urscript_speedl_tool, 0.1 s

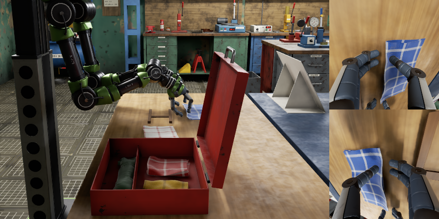R 95 513 1812, 35 94 2, -94 35 -4, 22, tips 0 -20 145, 12 19 146, -12 19 146. L 86 513 2011, 35 94 2, 94 -35 4, 22, tips 0 20 146, 12 -19 147, -12 -19 146. Base. Camera 545, 0 27 96, 100 0 0

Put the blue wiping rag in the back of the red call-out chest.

speedl(in_tool([-0.003, -0.002, -0.002, 0.00, 0.00, 0.00]), a=5) # right
rq_move(209) # right
set_thumb([0.000, 0.000, 0.000]) # right
set_index([0.000, 0.000, 0.000]) # right
set_middle([0.000, 0.000, 0.000]) # right
speedl(in_tool([0.000, 0.000, 0.000, 0.00, 0.00, 0.00]), a=5) # left
rq_move(210) # left
set_thumb([0.000, 0.000, 0.000]) # left
set_index([0.000, 0.000, 0.000]) # left
set_middle([0.000, 0.000, 0.000]) # left
set_base([0.000, 0.000, 0.00])
